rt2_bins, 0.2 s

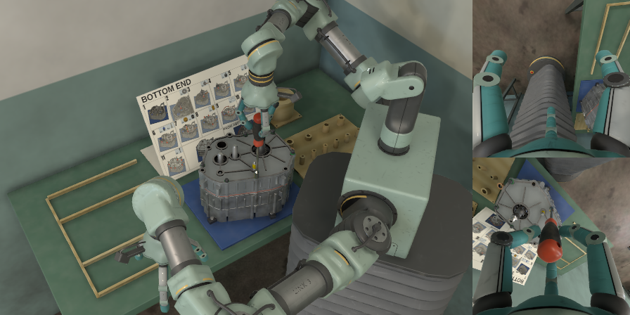R 360 -77 374, 0 0 -100, 42 91 0, 34, tips 0 -28 146, 22 10 145, -19 12 146. L 409 369 312, 0 0 -100, 98 -19 0, 142, tips 0 82 146, 71 -41 147, -71 -41 147. Base. Camera 53 927 1295, 24 -67 -70, -94 -35 0

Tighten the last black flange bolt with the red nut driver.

0 128 128 127 128 128 156 188 128 128 128 129 129 129 128 128 129 128 128 128 128 128 128 0 128 128 128 128 128 128 128 128 128 128 128 128
